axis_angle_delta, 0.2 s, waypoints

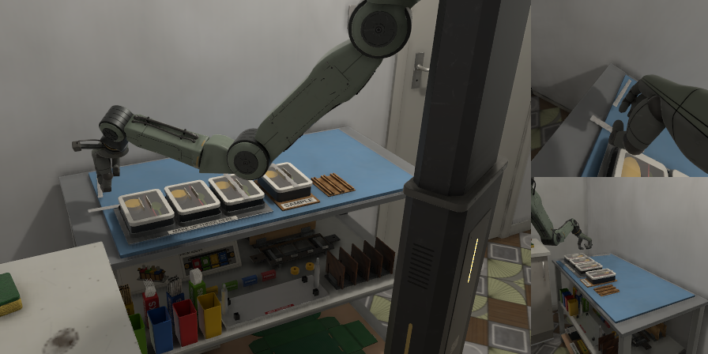R 760 226 898, 4 9 -100, 89 -46 -1, 9, tips 22 36 129, 24 76 131, 8 52 90, -13 49 80. Base. Camera -414 986 1599, 55 -70 -45, -78 -62 1

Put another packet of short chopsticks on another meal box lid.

position: 0.3 0.4 -2.7; rotation: -0.08 -0.15 -0.99 2.6; gripper: 0.9; thumb: 0.0 0.0 0.0; index: 0.0 0.0 0.0; middle: 0.0 0.0 0.0; ring: 0.0 0.0 0.0
base: 0.0 0.0 -0.1
